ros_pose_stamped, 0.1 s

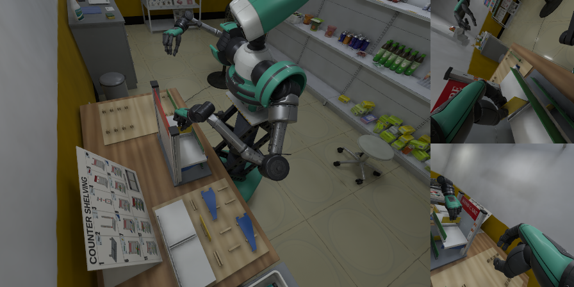R 301 -353 1090, 33 41 -85, 75 43 50, 24, tips 15 27 124, 24 66 125, 6 66 125, -10 41 66, -21 39 60. L 399 45 937, 34 -10 -94, 4 99 -10, 0, tips 15 -41 124, 23 -53 125, 7 -55 125, -10 -42 56, -22 -42 51. Base. Camera 606 669 1582, -36 -56 -75, -89 45 9
right_pose: {position: {x: 0.3005, y: -0.3535, z: 1.0904}, orientation: {x: 0.462, y: 0.843, z: 0.269, w: 0.051}}
right_gripper: {position: 0.0236}
right_thumb: {thumb_x: 0.0154, thumb_y: 0.0273, thumb_z: 0.1240}
right_index: {index_x: 0.0239, index_y: 0.0659, index_z: 0.1249}
right_middle: {middle_x: 0.0064, middle_y: 0.0659, middle_z: 0.1248}
right_ring: {ring_x: -0.0097, ring_y: 0.0406, ring_z: 0.0660}
right_little: {little_x: -0.0210, little_y: 0.0389, little_z: 0.0596}
left_pose: {position: {x: 0.3989, y: 0.0452, z: 0.9371}, orientation: {x: 0.013, y: 0.984, z: -0.051, w: 0.173}}
left_gripper: {position: 0.0000}
left_thumb: {thumb_x: 0.0146, thumb_y: -0.0412, thumb_z: 0.1245}
left_index: {index_x: 0.0232, index_y: -0.0530, index_z: 0.1254}
left_middle: {middle_x: 0.0066, middle_y: -0.0550, middle_z: 0.1250}
left_ring: {ring_x: -0.0105, ring_y: -0.0425, ring_z: 0.0561}
left_little: {little_x: -0.0218, little_y: -0.0417, little_z: 0.0513}
base: {forward: 0.0000, left: 0.0000, turn_left: 0.000}

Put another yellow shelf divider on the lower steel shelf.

right_pose: {position: {x: 0.3003, y: -0.3534, z: 1.0905}, orientation: {x: 0.462, y: 0.844, z: 0.268, w: 0.051}}
right_gripper: {position: 0.0232}
right_index: {index_x: 0.0231, index_y: 0.0652, index_z: 0.1248}
right_middle: {middle_x: 0.0064, middle_y: 0.0651, middle_z: 0.1248}
right_ring: {ring_x: -0.0098, ring_y: 0.0407, ring_z: 0.0651}
right_little: {little_x: -0.0207, little_y: 0.0389, little_z: 0.0598}
left_pose: {position: {x: 0.3959, y: 0.0446, z: 0.9342}, orientation: {x: -0.010, y: 0.982, z: -0.054, w: 0.180}}
left_thumb: {thumb_x: 0.0175, thumb_y: -0.0594, thumb_z: 0.1174}
left_index: {index_x: 0.0213, index_y: -0.0429, index_z: 0.1217}
left_middle: {middle_x: 0.0060, middle_y: -0.0471, middle_z: 0.1215}
left_ring: {ring_x: -0.0107, ring_y: -0.0428, ring_z: 0.0558}
left_little: {little_x: -0.0211, little_y: -0.0408, little_z: 0.0521}
